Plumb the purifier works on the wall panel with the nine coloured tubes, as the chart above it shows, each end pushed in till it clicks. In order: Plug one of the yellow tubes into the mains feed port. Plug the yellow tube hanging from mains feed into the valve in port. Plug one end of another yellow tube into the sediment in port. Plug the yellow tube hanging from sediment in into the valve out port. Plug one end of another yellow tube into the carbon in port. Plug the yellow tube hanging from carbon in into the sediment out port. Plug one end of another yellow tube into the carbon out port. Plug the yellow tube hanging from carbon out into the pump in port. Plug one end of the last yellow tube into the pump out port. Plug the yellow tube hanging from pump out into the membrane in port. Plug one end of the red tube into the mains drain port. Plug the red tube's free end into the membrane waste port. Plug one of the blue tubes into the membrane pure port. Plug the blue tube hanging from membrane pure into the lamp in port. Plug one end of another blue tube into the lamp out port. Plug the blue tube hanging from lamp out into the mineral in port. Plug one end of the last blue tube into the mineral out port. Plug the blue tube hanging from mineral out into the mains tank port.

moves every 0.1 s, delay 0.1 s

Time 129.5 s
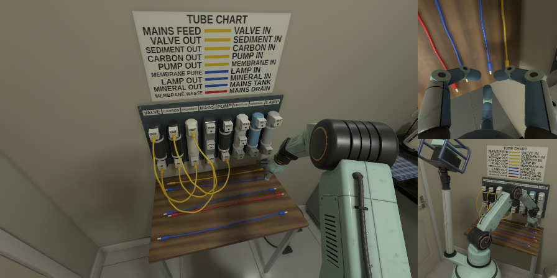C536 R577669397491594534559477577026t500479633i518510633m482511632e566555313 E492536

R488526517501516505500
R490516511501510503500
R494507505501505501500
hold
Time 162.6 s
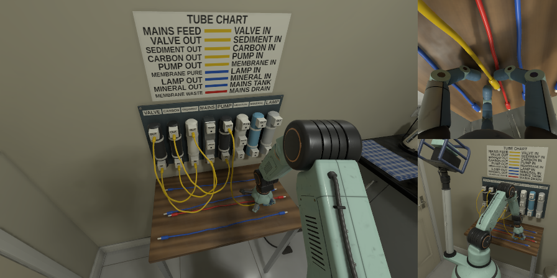C536 R564688362512599511565484574026t500479632i518510633m482511632e553551311 E492536

R501500499500506500500
hold
R500500500
hold
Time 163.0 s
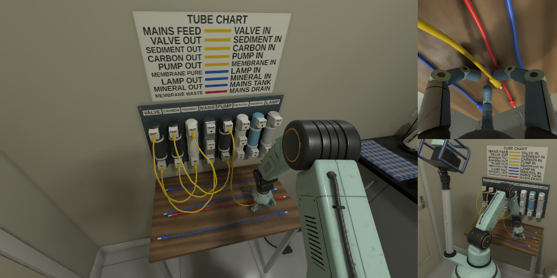C536 R564688362513599510571484569026t500479632i518510633m482511632e553551311 E492536

Rt500505500i495498500m504498500
hold
R501501500i495497500m504498500
Rt500504500i495497500m504497500
Ri495497500m504497500
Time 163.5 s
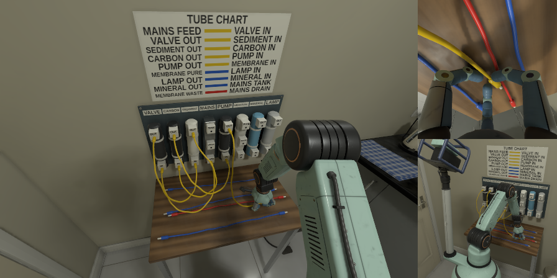C536 R564688362513599510571484569015t500484632i513508633m486508633e553551311 E492536

R500501500t500504500i499500499m500501500
Rt500504500m499501500
Rt500504500
Rt500504500
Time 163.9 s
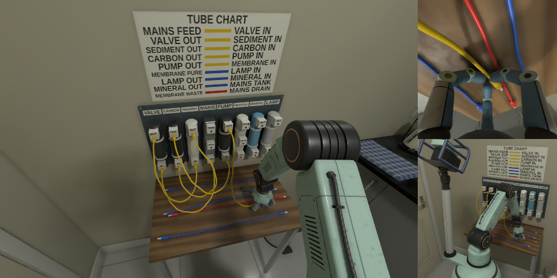C536 R564688362513599510571484569011t500489632i512507632m486508633e553551311 E492536

Rt500505500
Rt500505500
Rt500505500
Rt500505500
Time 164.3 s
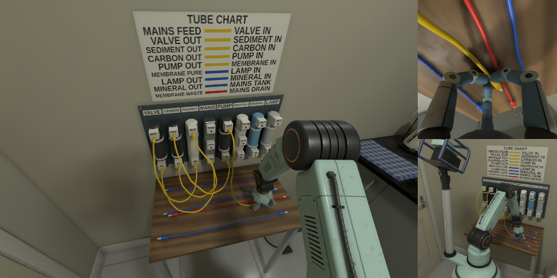C536 R564688362513599510571484569008t500495633i512508632m486508633e553551311 E492536

Rt500503500m501500500
Rt500510491i485491489m516491488
Rt500520480i473483472m528484472
Rt500526470i467480457m531482460
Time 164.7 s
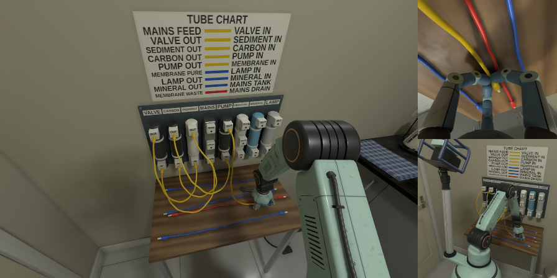C536 R564688362513599510571484569001t500498632i512508632m491505630e553551311 E492536

Rm529483463
Rt500523475i469480464m527484467
Rt500521479i471481470m524485472
Rt500518483i474483476m521487477
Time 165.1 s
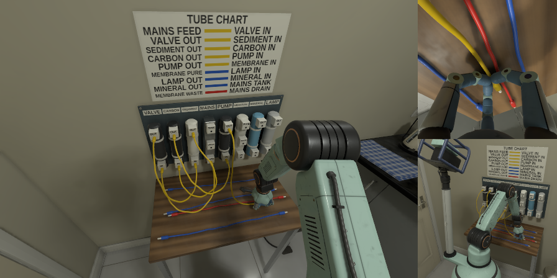C536 R564688362513599510571484569000t500499632i511509632m493505631e553551311 E492536

Rt500515486i478485481m517489482
R500498500500495500500t500514488i480486484m515491485
R501496500500490500500
R507495498500489500500
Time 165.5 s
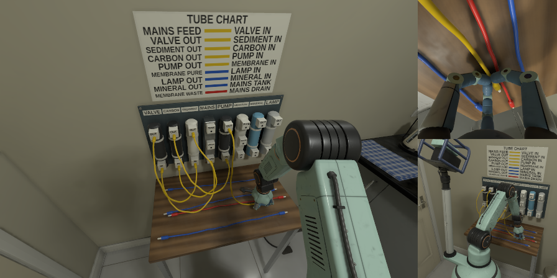C536 R564687362512599511566484574001t500498633i511508633m492505632e554550310 E492536

R513495496500491500500
R518497495500495500500
R521500494500498500500
R518503495
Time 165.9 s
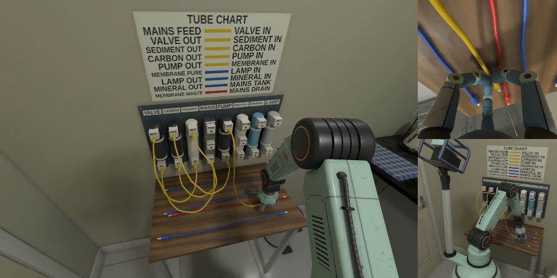C536 R572686360511599512559484579001t500498633i511508633m492505632e558549309 E492536

R512505497
R506506499
R502505499
R500503500
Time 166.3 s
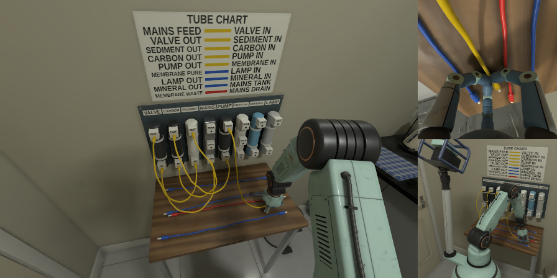C536 R575688359511599512559484579001t500498633i511508633m492505632e560550310 E492536

R500501500
hold
hold
R500501500t500512489i481487485m514491486
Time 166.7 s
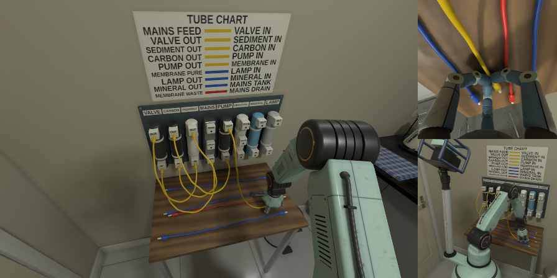C536 R575688359511599512559484579001t500498633i511508633m492505632e560550310 E492536

R500502500t500501495i490492492m506496493
Rt500487499i501499498m495503499
R500502500t500481501i507503500m490506501
Rt500482502i507506501
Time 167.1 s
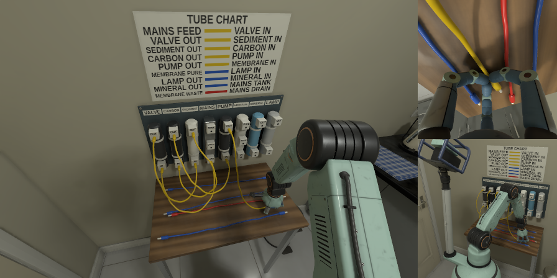C536 R575689359511599512559484579010t500488632i513506631m489506630e560551310 E492536

Rt500489500i508506502m492505502
R500501500t500496500m497502501
Ri501501500
Ri499499500
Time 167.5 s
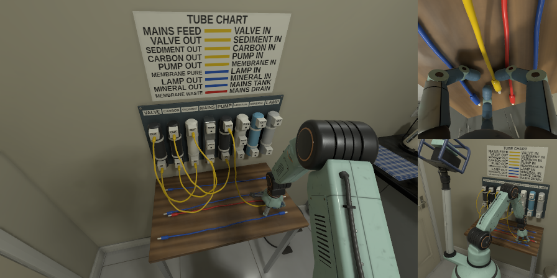C536 R575689359511599512559484579028t500478632i520512632m482510633e560551310 E492536

hold
hold
Rt500500501
hold
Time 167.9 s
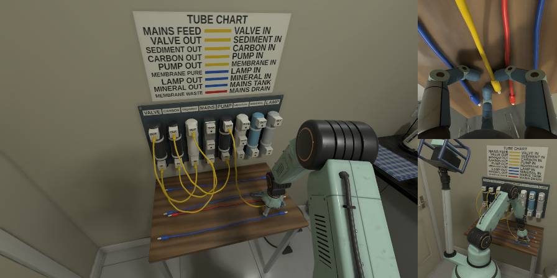C536 R575689359511599512559484579027t500478632i519511632m482510633e560551310 E492536

R500501501500501500500
R500500502500507500500t500500502
R501500503500514499500
R501500504500517499500
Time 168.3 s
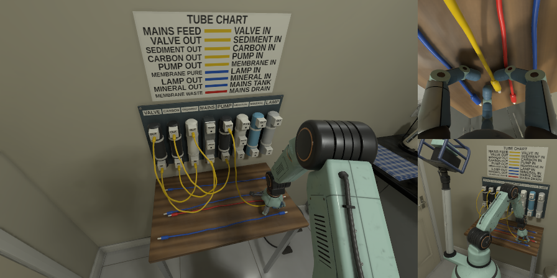C536 R575689359513599510567484573026t500479633i518511632m482510633e560551311 E492536

R501500504500516500500
R501500503500510500500
hold
hold
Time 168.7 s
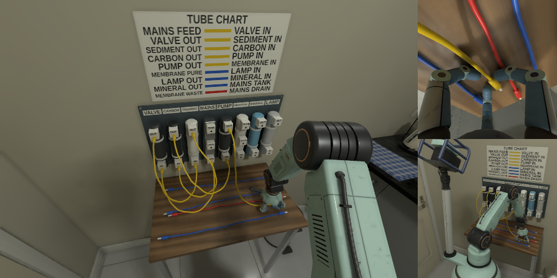C536 R575689360514599508577484562026t500479633i518511632m482510633e559552311 E492536

hold
Rt500500499
R500501500t500506499i496498500m504498500
R500502500
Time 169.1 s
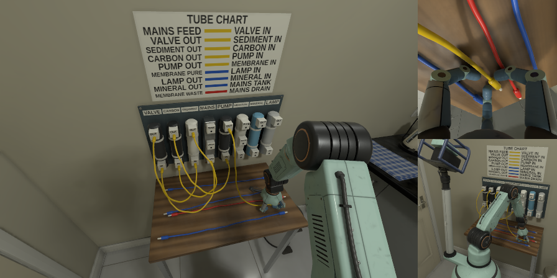C536 R575689360514599508577484562025t500480633i518510632m482510633e559552311 E492536

R501502500i496498500m504498500
Rt500503500i496498500m504497500
Rt500503500i496498500m504497500
R500501501t500503501i501500500m501500500
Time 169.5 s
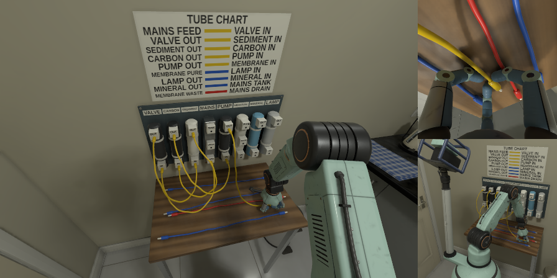C536 R576689360514599508577484562014t500486632i514508633m486507633e559552312 E492536

Rt500504500
R500501500t500504500
Rt500504501
Rt500504501
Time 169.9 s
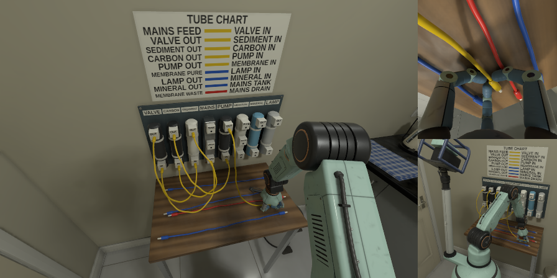C536 R576690361514599508577484562012t500491632i515509633m487508633e559552312 E492536

Rt500504501
Rt500505500
Rt500505500
R500501500t500501499i499499499m501499499
